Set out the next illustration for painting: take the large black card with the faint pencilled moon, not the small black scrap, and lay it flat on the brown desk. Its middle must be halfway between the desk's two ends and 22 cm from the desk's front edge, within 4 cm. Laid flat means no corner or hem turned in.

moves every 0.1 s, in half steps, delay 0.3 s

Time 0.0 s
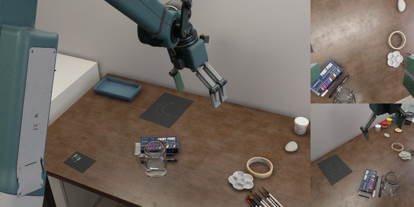C536 R528700522524597500567483428164e456538404

hold
R493504511503500503500
R485508527508498505500
R475514548516498509500
R467520566523498515500
R463524576526496518500
R460524579528496517500
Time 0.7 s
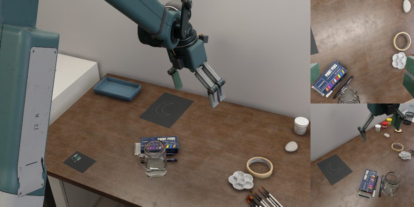C536 R525702528520598506568490428164e456539406

R457522578530496517500
R459524578530496518500
R461524579530496518500
R461524579530498518500
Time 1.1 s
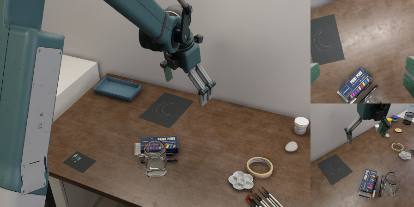C536 R516707544509597525570512430164e458542411

R463520567527498515500
R473514553521498511500
R483508530514498508500
R496504512
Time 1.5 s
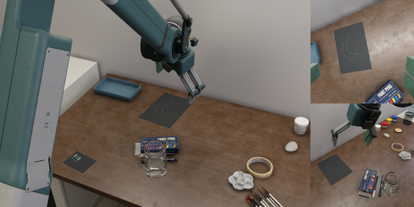C536 R508712559498591542569531435164e460546416

hold
hold
R499500503
R493506520502496499500
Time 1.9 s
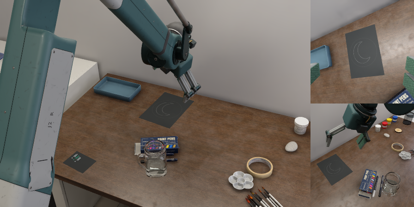C536 R505714565494587548568539438164e462548419

R487514539499492496500
R484534553489490493500
R481550558478488491500
R482566554472486489500
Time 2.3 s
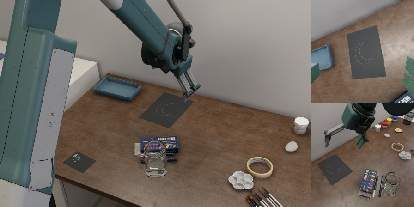C536 R504715569493587548570538440164e462550422

R485570544470486490500
R487576535471486492500
R491580527469486492500
R493582520469486492500
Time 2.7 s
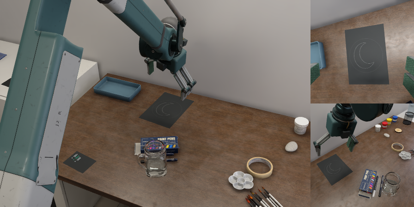C536 R501726579495594532578524442164e462560435

R494582517472488494500
R496578512477492496500
R498572507484498497500
R501552502
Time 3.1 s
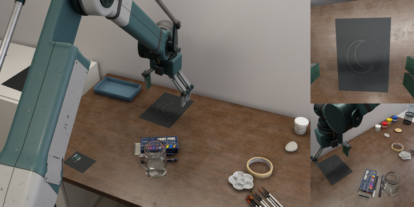C536 R499744585498600510584506447164e462578452

R498530501
R499512498
hold
R500500500
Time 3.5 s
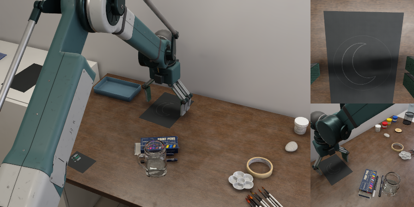C536 R498758587500600500585500448164e462594463

hold
hold
R501504502
R503508503
R503510503
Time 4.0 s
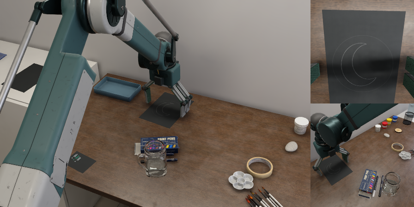C536 R498759587500600500585500448164e462594463

R503510501
R501510502
R500510500
R500512500
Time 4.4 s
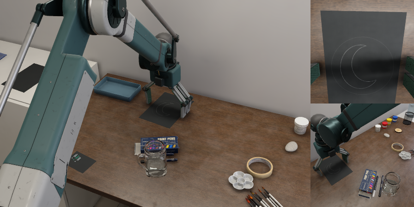C536 R499761587500600500585500448164e463596464

R500500500
hold
hold
hold
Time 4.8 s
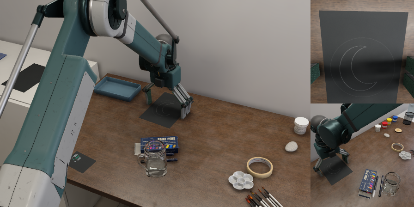C536 R499762587500600500585500448164e463596464

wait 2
R500500500500500500490
R500498500500500500460
hold
R500498500
R500500500
hold
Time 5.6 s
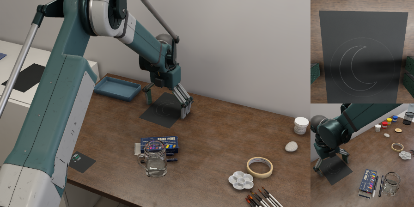C536 R499762587500600500585500448164e463596464

hold
R500518500500500500490
R500516500500500500490
R500518500500500500490
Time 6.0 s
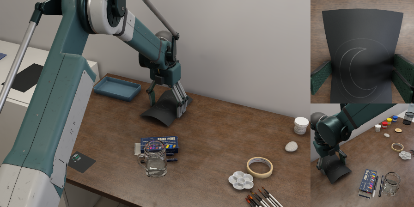C536 R499758587500600500585500448127e462595463

R501516502500500500490
R501514502500500500490
R501510502500500500490
R500508500500500500490
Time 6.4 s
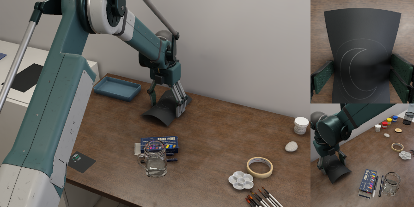C536 R499758587500600500585500448115e462594463

R500502500
R498494501
R500484500
R500470500
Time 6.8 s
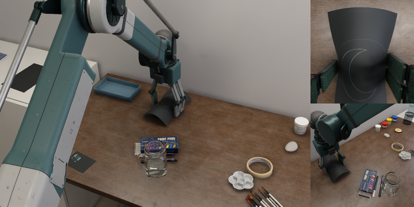C536 R499757587500600500585500448098e462593462

R500464500
R500464500
R500470500
R500482500
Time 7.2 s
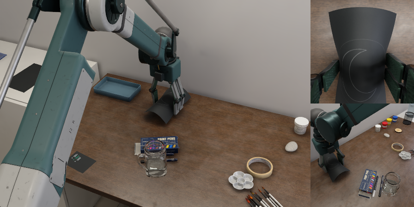C536 R499753587500600500585500448098e462591461

hold
hold
hold
R514488486
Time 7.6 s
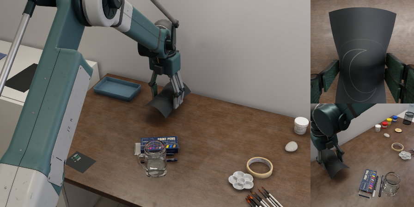C536 R499747587500600500585500448098e461588459

R530476467
R550472445
R563478429500502500500
R570486418500506500500
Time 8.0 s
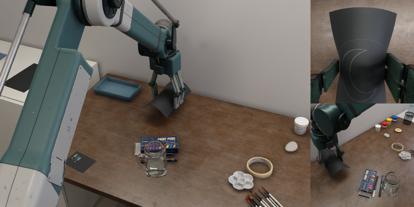C536 R501745585500600500585500448098e463585457

R568496414498508501500
R567500411498508501500
R562500408497508499500
R556500404497508499500
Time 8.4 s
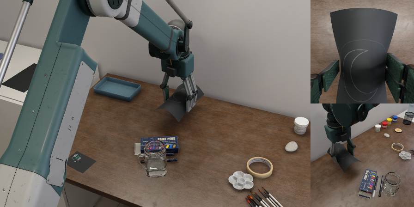C536 R514741569500600501584501446098e469575447

R551500402496508500500
R545500399496510500500
R536500399496510500500
R528500393496508500500
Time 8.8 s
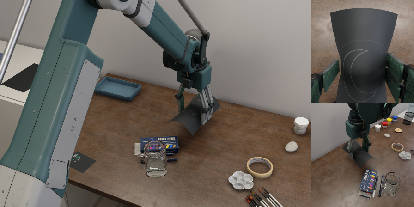C536 R528741548499600502581502441098e475567437

R517500391496508500500
R503502390495508498500
R491506392495506498500
R480524403
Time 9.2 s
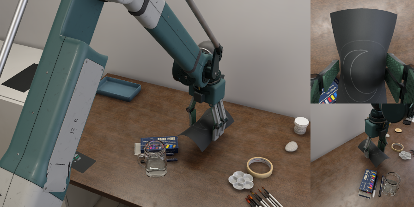C536 R534741528499600502577502436098e478561429

R475544417496502501500
R482556447
R491558476
R496548495
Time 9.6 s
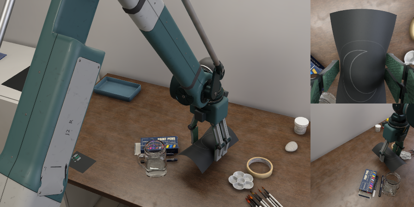C536 R533743505500600502574501433098e478554419

R498530501
R498512501
hold
hold
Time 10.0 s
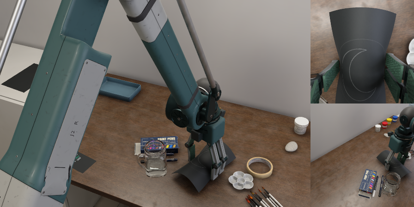C536 R530756497500600501574501432098e482559423

hold
R500506500500500500540
R501510502500500500540
R501512502500500500540
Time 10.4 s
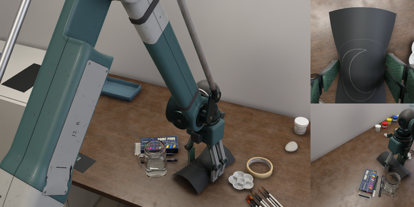C536 R530757498500600500574500432098e482560424

R501516502500500500540
R502516499500500500540
R502506499500500500529
R500488500
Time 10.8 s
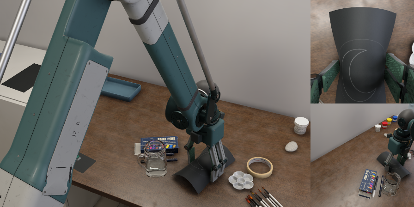C536 R530757498500600500574500432111e482561425

R500474500
R500452500
R500434500
R498426501
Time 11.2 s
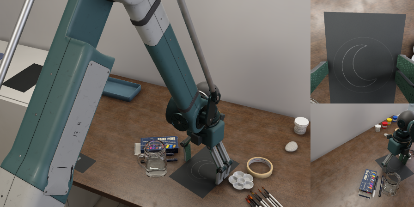C536 R530757498500600500574500432141e482559424

R500422500
R500422500
R500428500
R500448500
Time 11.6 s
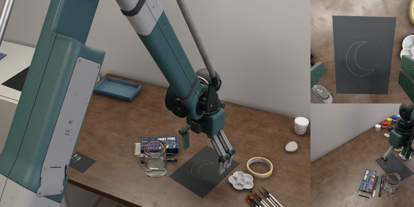C536 R530742498500600499574500432150e475550415

R500468500
R500486500
R500496500
hold
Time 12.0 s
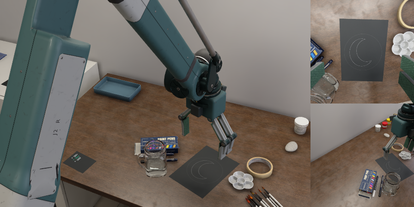C536 R530729498500600499574500432150e471544407

hold
hold
hold
hold
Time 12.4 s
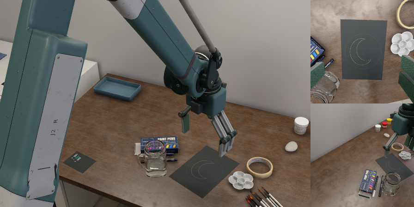C536 R530728498500600500574500432150e470544407

hold
hold
hold
hold
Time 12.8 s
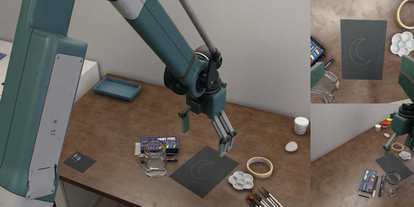C536 R530728498500600500574500432150e470544407

hold
hold
hold
hold
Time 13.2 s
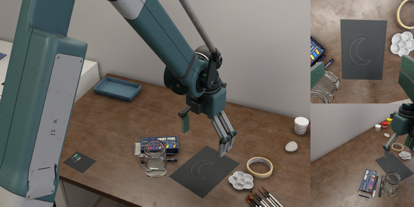C536 R530728498500600500574500432150e470544407

done
